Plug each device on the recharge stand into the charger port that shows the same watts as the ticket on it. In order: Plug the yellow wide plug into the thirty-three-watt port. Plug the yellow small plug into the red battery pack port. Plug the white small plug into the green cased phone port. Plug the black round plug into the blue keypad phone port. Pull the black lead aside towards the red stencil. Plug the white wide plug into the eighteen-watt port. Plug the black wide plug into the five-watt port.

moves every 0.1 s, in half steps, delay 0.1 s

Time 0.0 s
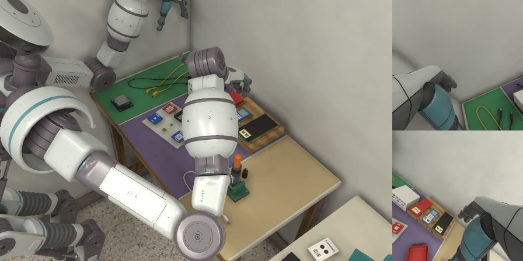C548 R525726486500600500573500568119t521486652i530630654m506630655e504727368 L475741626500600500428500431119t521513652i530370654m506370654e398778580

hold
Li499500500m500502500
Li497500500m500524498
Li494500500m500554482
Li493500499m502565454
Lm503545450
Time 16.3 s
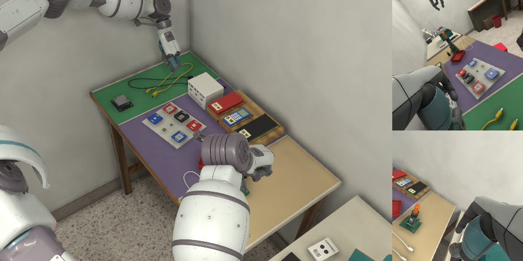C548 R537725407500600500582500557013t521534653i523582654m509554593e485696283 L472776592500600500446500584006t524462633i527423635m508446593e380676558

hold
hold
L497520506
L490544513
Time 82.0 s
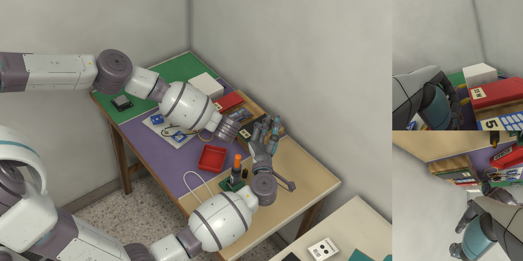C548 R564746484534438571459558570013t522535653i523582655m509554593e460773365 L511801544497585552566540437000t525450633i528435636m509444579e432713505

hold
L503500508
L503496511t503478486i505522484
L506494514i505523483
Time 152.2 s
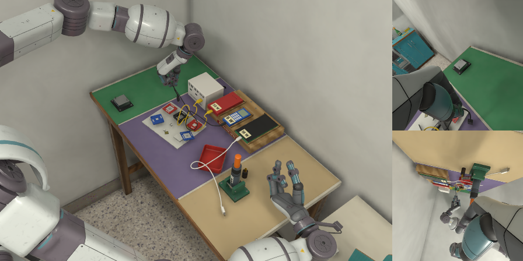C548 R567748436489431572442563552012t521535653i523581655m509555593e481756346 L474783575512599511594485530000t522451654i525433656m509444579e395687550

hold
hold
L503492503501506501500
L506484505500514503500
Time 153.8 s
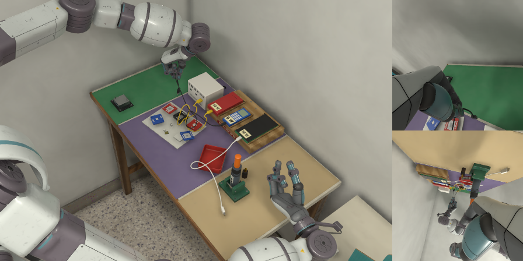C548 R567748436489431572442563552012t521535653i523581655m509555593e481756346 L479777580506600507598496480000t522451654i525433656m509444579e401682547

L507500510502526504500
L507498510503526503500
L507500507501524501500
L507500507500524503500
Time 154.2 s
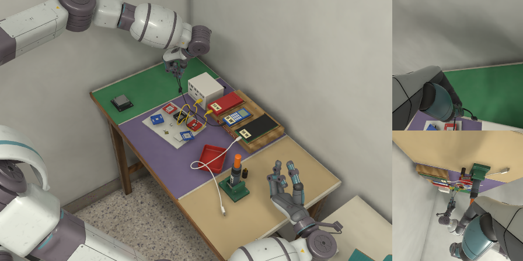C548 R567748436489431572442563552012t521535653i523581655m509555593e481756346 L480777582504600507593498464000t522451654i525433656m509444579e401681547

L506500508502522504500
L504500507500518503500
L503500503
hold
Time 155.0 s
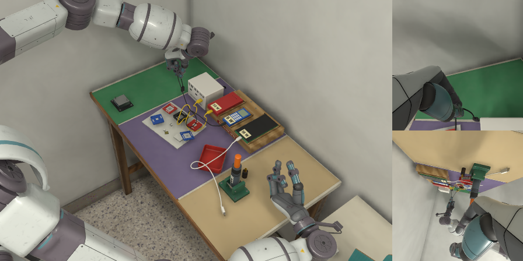C548 R567748436489431572442563552012t521535653i523581655m509555593e481756346 L481777583503600506587500451000t522451654i525433656m509444579e401679547

L490502513500496500500
L482504525500492500500
L477508533500490500500
L478508532500492500500
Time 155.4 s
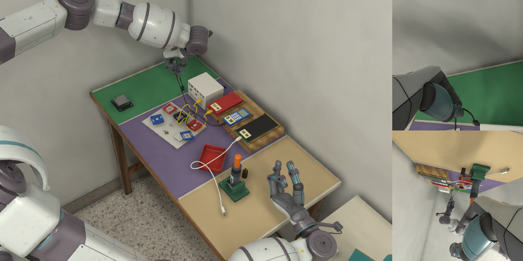C548 R567748436489431572442563552012t521535653i523581655m509555593e481756346 L479778587503600506589500454000t522451654i525433656m509444579e400680548

L481512526500492500500
L485514516500492500500
L492518503501492501500
L496520493500492500500
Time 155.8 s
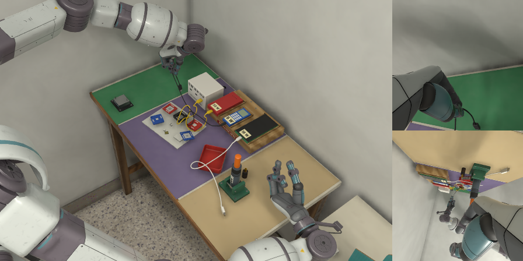C548 R567748436489431572442563552012t521535653i523581655m509555593e481756346 L475780591502600506592500460000t522451654i525433656m509444579e399682548

L498520479500490500500
L496520472499488501500
L496520466496486502500
L496520466496486502500
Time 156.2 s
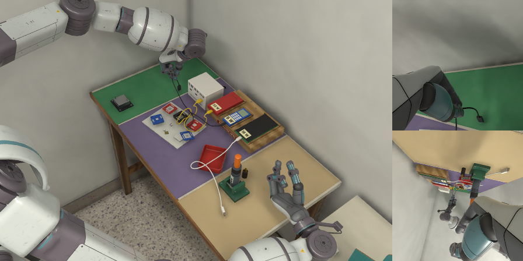C548 R567748436489431572442563552012t521535653i523581655m509555593e481756346 L474785587501600506594501467000t522451654i525433656m509444579e400685547

L499520466497488500500
L499522466497488500500
L501524467496488502500
L502524469496490502500
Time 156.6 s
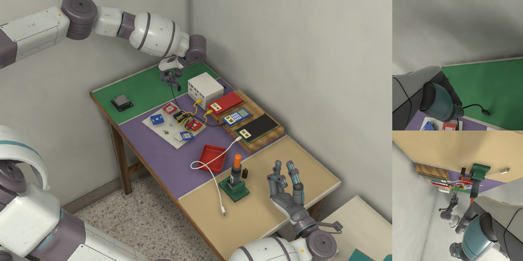C548 R567748436489431572442563552012t521535653i523581655m509555593e481755346 L474789579501600504597500476000t522451654i525433656m509444579e401688546

L502526472496492502500
L499528472496492502500
L501526473497492500500
L502520474497492500500
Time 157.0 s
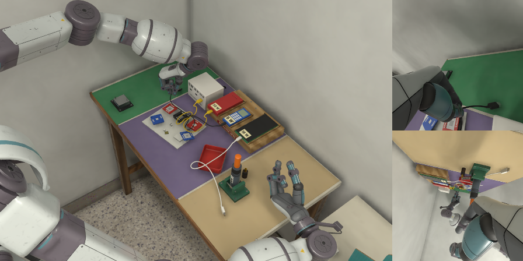C548 R567748436489431572442563552012t521535653i523581655m509555593e481756346 L474795573500600501598501483000t522451654i525433656m509444579e403693544

L501514484
hold
hold
hold
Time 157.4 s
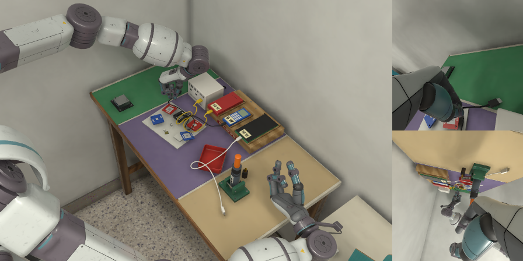C548 R567748436489431572442563552012t521535653i523581655m509555593e481756346 L474797570500600500599500485000t522451654i525433656m509444579e404695543

hold
Lt501479493
Lt501487495i502510496m500501503
Lt500503498i499495499m500500507
Lt500515499i498482500m500501512
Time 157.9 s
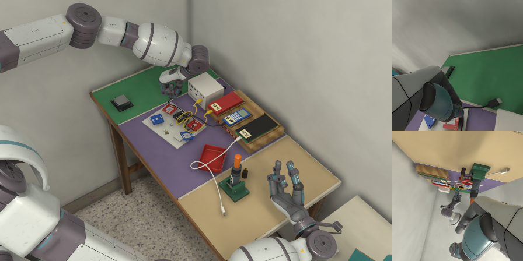C548 R567748436489431572442563552012t521535653i523581655m509555593e481756346 L474797571500600500599500485000t521451654i525433656m509445580e404695543

Lt500517499i498484499m500501510
Lm500501505
Lt500505500m500500502
hold
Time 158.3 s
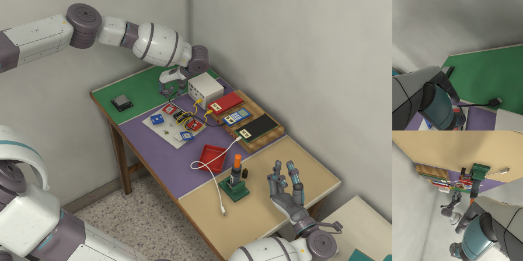C548 R567748436489431572442563552012t521535653i523581655m509555593e481756346 L474797571500600500599500485014t521467653i523417654m509446592e404695543

Li500500501
Lt500499500m500500501
L500496500i500501500
L500484500
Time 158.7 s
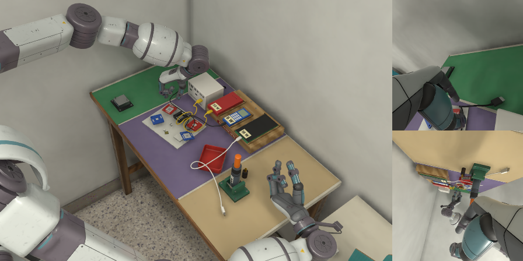C548 R567748436489431572442563552012t521535653i523581655m509555593e481756346 L474797571500600500599500485016t521468653i523416655m509446593e404695543

L500468500
L500460497e492468512
L498456493
L494442486
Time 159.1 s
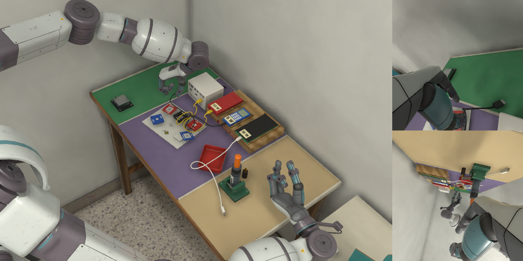C548 R567748436489431572442563552012t521535653i523581655m509555593e481756346 L474791570500600500599500485015t521467653i523417655m509446593e403691545

L491428478
L489418471
L488420469e482432516
L491436475e490436510
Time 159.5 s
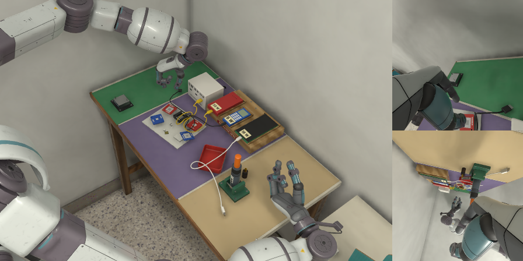C548 R567748436489431572442563552012t521535653i523581655m509555593e481756346 L472775565500600500599500485015t521467653i523417655m509446593e397678550

L495452485
L495480490
hold
hold
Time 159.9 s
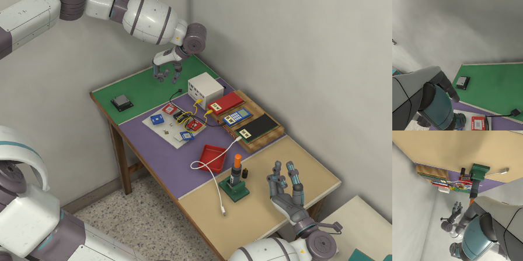C548 R567748436489431572442563552012t521535653i523581655m509555593e481756346 L471767562500600500599500485015t521467653i523417655m509446593e396673551

hold
hold
Lt500505501i499493501
Lt499519503i498478503
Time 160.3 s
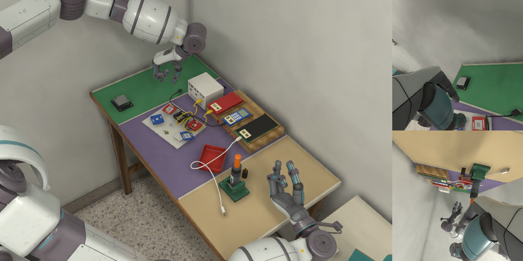C548 R567748436489431572442563552012t521535653i523581655m509555593e481756346 L471767562500600500599500485015t521467653i523417655m509446593e396673551

Lt500533502i499464500
Lt501536498i500465496
Lt501527496i501477496
hold
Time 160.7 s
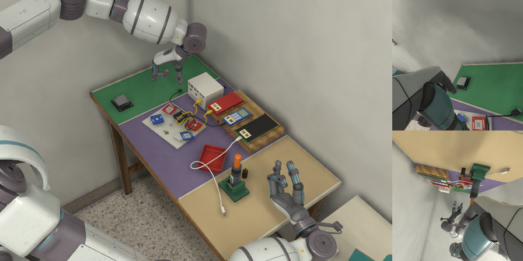C548 R567748436489431572442563552012t521535653i523581655m509555593e481756346 L471767562500600500599500485065t521499655i521381655m509446593e396673551

Li500497499
hold
Lt500498500i500501500
L503494494500504500500t500492501i500503501
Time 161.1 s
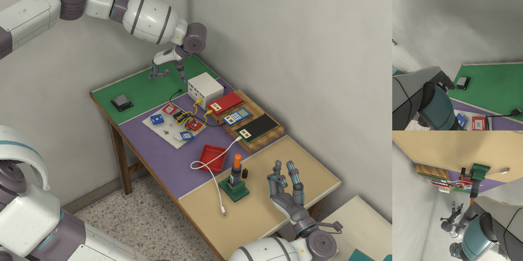C548 R567748436489431572442563552012t521535653i523581655m509555593e481756346 L471767562500600500599500485083t522513652i522373654m509446593e396673551

L505488483500514500500t500489501i500505500
L512484467501524501500t499488501i499506500
L517488450501532501500t499489500i499509499
L521496440501536501500t500489500i500509500
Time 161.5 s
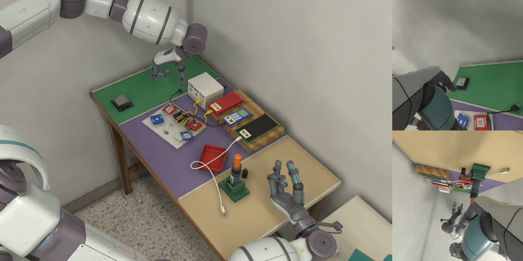C548 R567748436489431572442563552012t521535653i523581655m509555593e481756346 L473764557499600500596501473065t521500653i521382655m509446593e397670550

L521504437500538500500t500490500i500510500
L521510437499538501500t501490496i500510499
L522514436499538501500t501489488i500510493
L522516436500538503500t502490484i502510488
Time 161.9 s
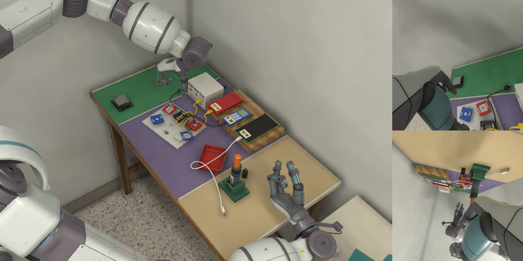C548 R567748436489431572442563552012t521535653i523581655m509555593e481756346 L477766544498600501585502448044t522486651i521396654m509446593e402668547

L522516436499538501500t502493486i503509484
L522516436499538501500t501494491i502509488
L519516436499538501500t501492496i502509494e528494479
L519518436497538503500t500490498i501509498e529494478
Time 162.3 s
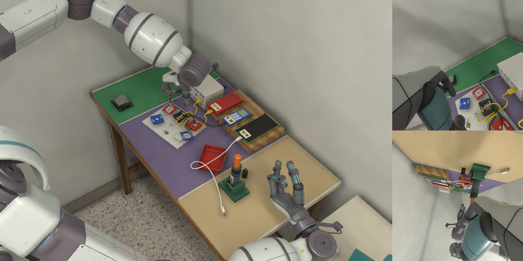C548 R567748436489431572442563552012t521535653i523581655m509555593e481756346 L481769532497600501570502428028t524476635i524408637m509446593e406668545

L521516437497538503500i501510500
L522518436499538501500i501505500
L522514436499538501500t500495500i501505500
L521512434499538501500t500502500i500501499
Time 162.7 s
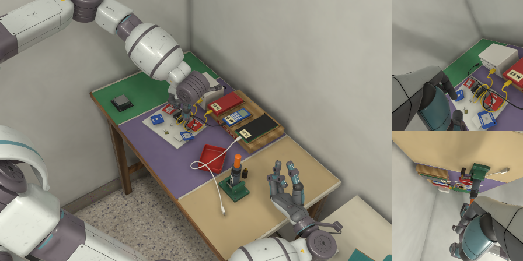C548 R567748436489431572442563552012t521535653i523581655m509555593e481756346 L486772518495600500547503412013t524466633i526419636m509446593e412668540

L521512434497538500500t500502500i500504499m500500498
L521512434497538500500t500502500i500501500m499500500
L522508433499538501500t500496500
L522506433499540501500m500500501
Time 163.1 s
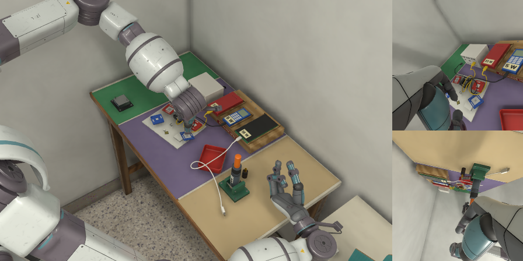C548 R567748436489431572442563552012t521535653i523581655m509555593e481756346 L491775503494600501517502401012t524466633i526422635m508446592e420667533

L524506431497540500500t500496500
L522504433497538500500t500500499i500502499m500500499
L522502430497538500500t501498498i501505498m500500497
L522498430499538499500t500499500i500500501m500499500e514518485
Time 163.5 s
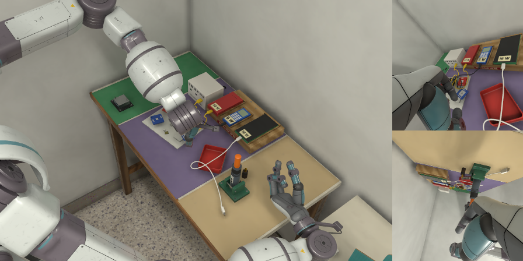C548 R567748436489431572442563552012t521535653i523581655m509555593e481756346 L495776490493600502491501400008t524463633i526422635m508446593e424667529

L523498429499538499500t500499500i500501500m500500501e512524487
L521498432499538499500t499500501i499498501m500500502
L522494430500538497500
L523496426500538497500t500500501
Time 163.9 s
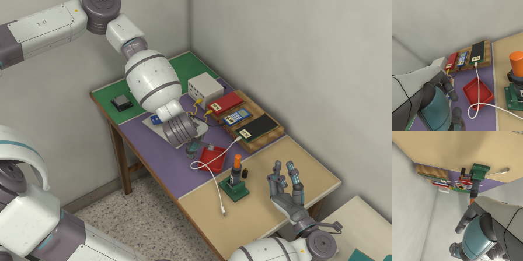C548 R567748436489431572442563552012t521535653i523581655m509555593e481756346 L500776475494600503464500407006t524462633i526424635m508446592e428669525

L523498426499538499500i500499500
L523498426497538497500
L523500429498538496500
L522506430498538496500
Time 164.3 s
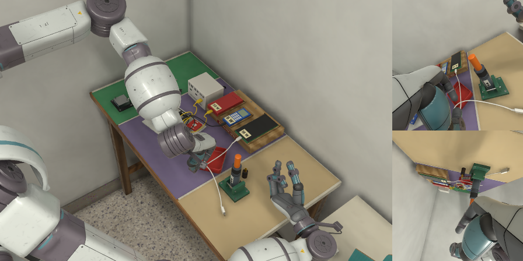C548 R567748436489431572442563552012t521535653i523581655m509555593e481756346 L506775460496600504439501420007t524462633i526422635m508446593e433667518

L521512432498538496500
L517526439498538496500
L514540453498538493500
L510552466498538493500e493546507
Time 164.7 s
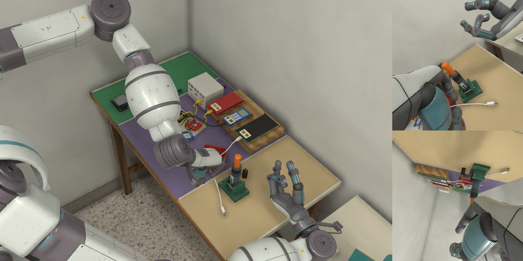C548 R567748436489431572442563552012t521535653i523581655m509555593e481756346 L510778445500600505420503441007t524462633i526422635m508446593e437668513

L508558480498538493500e481568523
L508566491498538493500e478568526
L511572497497536492500e471578531
L516566504497526494500e472576526
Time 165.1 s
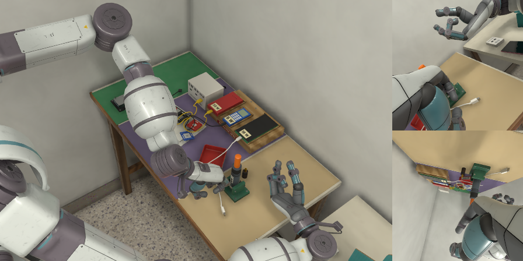C548 R567748436489431572442563552012t521535653i523581655m509555593e481755346 L513790440505600505406506465007t524462634i526422635m508446593e435679514

L519556512497512497500
L517534514
L509514508
hold
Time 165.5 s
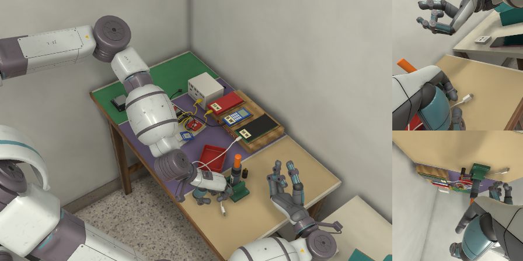C548 R567748436489431572442563552012t521535653i523581655m509555593e481756346 L516801441508600503403508477007t524462634i526422635m508446593e432690517

hold
hold
hold
L516514504
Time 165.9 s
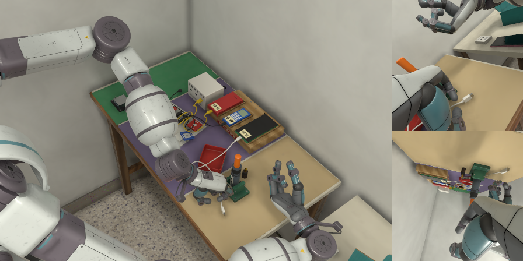C548 R567748436489431572442563552012t521535653i523581655m509555593e481756346 L516801441508600502403508477007t524462634i526422635m508446593e431691517

L529528508500498500500
L533538509500496500500
L527538506
L517536502
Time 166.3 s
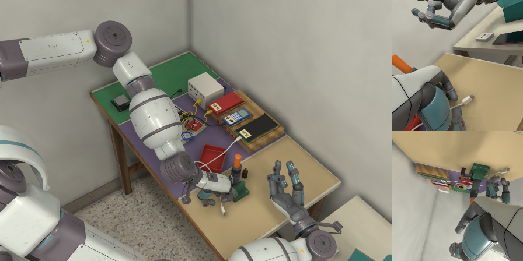C548 R567748436489431572442563552012t521535653i523581655m509555593e481756346 L521806443508600503403508475007t524462634i526422635m508446593e433694515

L509528503
L501516501
hold
L500506500500498500500
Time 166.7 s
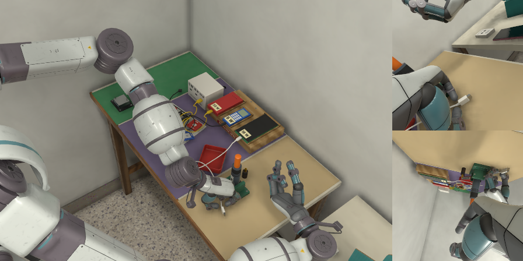C548 R567748436489431572442563552012t521535653i523581655m509555593e481756346 L523811443508600503404508475007t524461633i526422635m508446593e433698512

L500506500
hold
Lt500499501i500502500
L501498501t500496501i500505500
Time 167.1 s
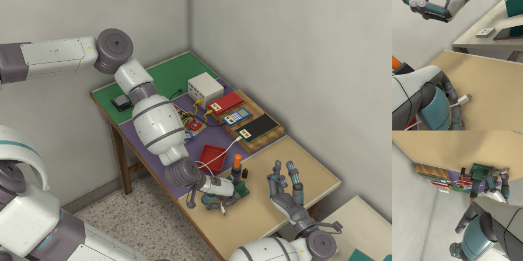C548 R567748436489431572442563552012t521535653i523581655m509555593e481756346 L523811443507600502404508474006t524461632i526422635m508446593e433698512

L501492501
L501492501t500496500i500505500
Lt500497500i500505500
Lt500497500i500505500
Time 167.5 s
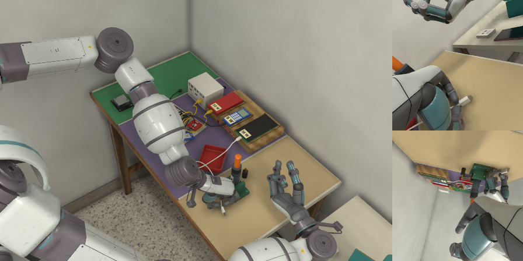C548 R568748436489431572442563552012t521535653i523581655m509555593e481756346 L523810443508600503404508474000t524457633i527428635m508446593e433697512

Lt500497500i500505500
Lt500496500i500505500
Lt500496500i500503500
L500500500t500496500i500502500
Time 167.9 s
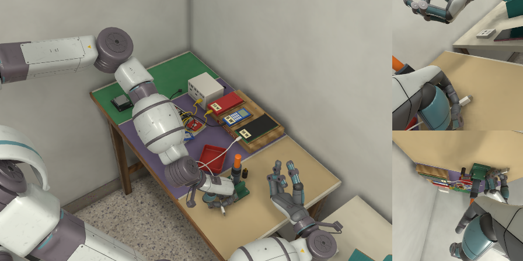C548 R567748436489431572442563552012t521535653i523581655m509555593e481756346 L523810443508600503404508474000t524453633i528434636m508446593e433697512

Lt500495499i501505498
Lt500495499
Lt500498498i500503498
Lt500496497i501505497m500500496
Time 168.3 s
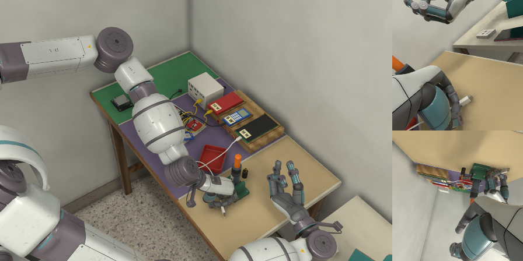C548 R567748436489431572442563552012t521535653i523581655m509555593e481756346 L523810443508600503404508474000t524451634i527434637m508446593e433697513

Lt500497498
Li501504498m500500496
Lm500500496
Lm500500496
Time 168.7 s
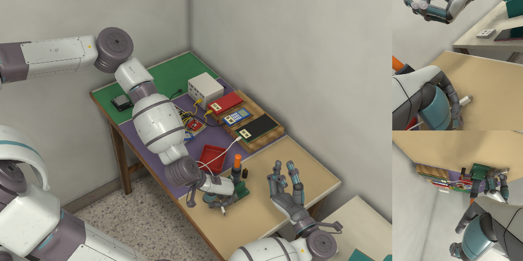C548 R567748436489431572442563552012t521535653i523581655m509555593e481756346 L523810443508600503404508474000t524452634i528434636m508446588e433697513

L497492497t501494497i501506496m500500496
L493480496t501493497i501507496m500500496
L490470493m500500496
L488466492m500500496
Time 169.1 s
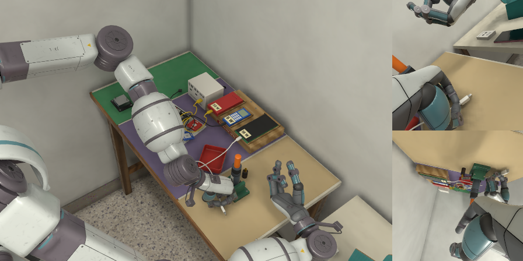C548 R567748436489431572442563552012t521535653i523581655m509555593e481756346 L522807443508600503404508474000t524451634i528434636m509445583e433696513

L488466492m500499497
L488468492
L490462493499498504500
L490450496497492511500
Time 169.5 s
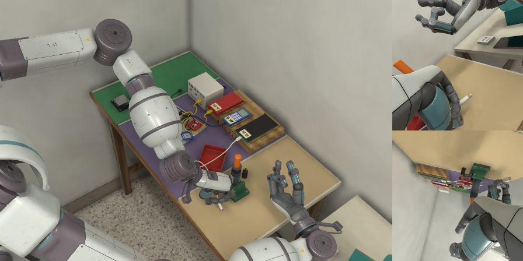C548 R567748436489431572442563552012t521535653i523581655m509555593e481756346 L520800441508600502404508474000t524451634i528434636m509445579e433692515

L494432500493486519500t501493496i502507496m500500499
L494422500491482527500t501492496i502509495
L499416507488478530500t501490495i502510494
L499416510488478530500t501489494i502511493
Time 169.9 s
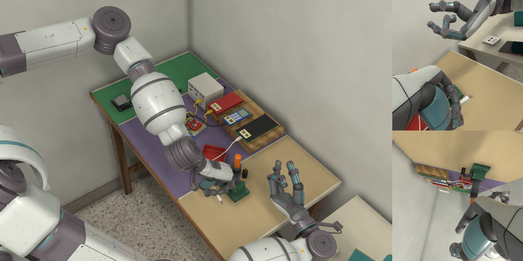C548 R567748436489431572442563552012t521535653i523581655m509555593e481756346 L518786441493600497407493464000t525451634i528434636m509444579e434682516

L500420514485478530500t501488494i502512493
L502424516484478529500t500487493i500513492
L503426520484478529500
L502428521482480527500
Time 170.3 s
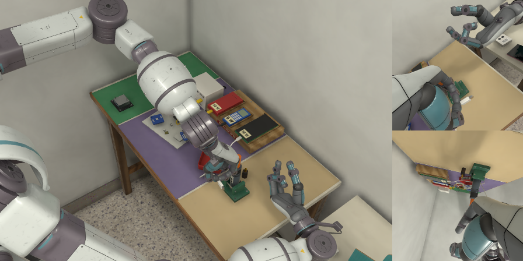C548 R567748436489431572442563552012t521535653i523581655m509555593e481756346 L517769443475596484418471451000t525451634i528435636m509445578e433672518

L502432527481478526500
L501438537481478526500
L498446545481478526500
L496452554479478525500
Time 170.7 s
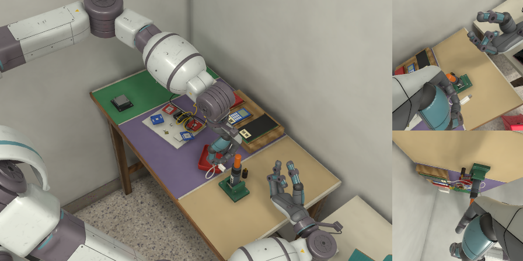C548 R567748436489431572442563552012t521535653i523581655m509555593e481756346 L516755449462586467434449445000t524451634i528435636m509445578e431669521

R493498513498498496500 L495462561478478523500
R482498530495496490500 L495470567477480522500
R468494555490492482500 L492478570475480520500
R454494575484490476500 L491484574475478520500t501491495i502509495
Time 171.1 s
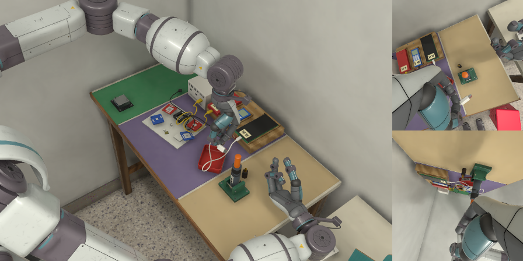C548 R565748440485433573444567549012t521535653i523581655m509555593e481756346 L515747460456572447452431446000t524451634i528435636m509445578e425670527

R444490588482488472500 L491492574474478519500t501492495i502508495e468522531
R440492592481488471500 L489496575474478516500t501494496i501506496
R443490592481488468500 L488500577474478516500
R443490592481486468500 L488504577474480516500
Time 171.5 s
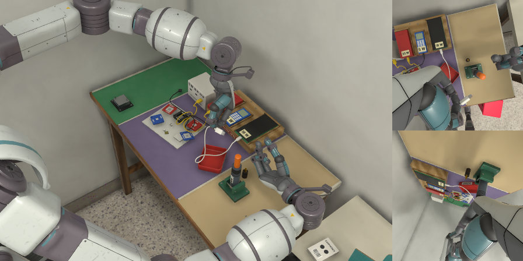C548 R552747459466448578456582535012t521535653i523581655m509555593e482755349 L513744475458555428470416454000t524452634i528435636m509445578e418675534

R443490592479486469500 L489506578472480515500t501493497
R442492594479488469500e517484538 L488506580472478512500
R442490594479488469500e515484542 L485506582472478512500
R439488594479488469500 L485506585471478511500
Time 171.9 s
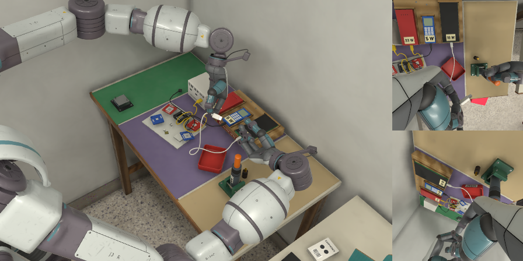C548 R538745481447472580476596517012t521535653i523581655m509555593e487750358 L510744493468532411487405471000t524451634i528434636m509445578e410685540

R440488592481488471500 L484508587469480509500
R443490589482488472500 L484506587471480508500t501492496i502508496
R453490576485490475500 L487504575478484506500t501493497i501507497
R465494555488492481500 L490504560485488505500
